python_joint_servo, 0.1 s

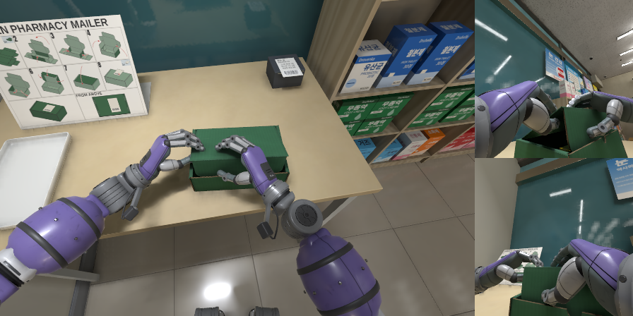R joints 9 12 -23 111 98 -15 -57, 420 39 118, 42 80 -44, 70 2 71, 48, tips 16 14 125, 21 77 125, 4 77 126, -12 79 122. L joints 26 45 -36 93 0 41 66, 442 97 120, 31 -89 -33, -53 13 -84, 2, tips 14 -41 123, 21 -57 124, 5 -59 125, -12 -65 121. Torso joints 466. Base. Head 0 56. Camera 141 0 541, 56 0 -83, 0 -100 0
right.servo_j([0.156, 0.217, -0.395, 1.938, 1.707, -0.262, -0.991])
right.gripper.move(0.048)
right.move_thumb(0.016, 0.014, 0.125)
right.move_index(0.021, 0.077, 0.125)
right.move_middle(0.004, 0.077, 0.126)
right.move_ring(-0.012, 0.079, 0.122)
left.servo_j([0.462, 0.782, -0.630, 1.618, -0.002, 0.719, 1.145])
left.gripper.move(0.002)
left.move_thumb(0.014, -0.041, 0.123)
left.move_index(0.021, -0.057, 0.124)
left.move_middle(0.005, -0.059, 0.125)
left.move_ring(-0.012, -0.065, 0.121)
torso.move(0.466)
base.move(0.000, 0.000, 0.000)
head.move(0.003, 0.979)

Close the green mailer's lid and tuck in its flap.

right.servo_j([0.143, 0.202, -0.381, 1.932, 1.730, -0.281, -1.024])
right.gripper.move(0.029)
right.move_thumb(0.016, 0.025, 0.123)
right.move_index(0.021, 0.072, 0.125)
right.move_middle(0.004, 0.074, 0.125)
right.move_ring(-0.012, 0.077, 0.122)
left.servo_j([0.456, 0.783, -0.633, 1.621, -0.009, 0.715, 1.133])
left.gripper.move(0.000)
left.move_thumb(0.017, -0.053, 0.118)
left.move_index(0.021, -0.051, 0.122)
left.move_middle(0.004, -0.053, 0.122)
head.move(0.004, 0.978)
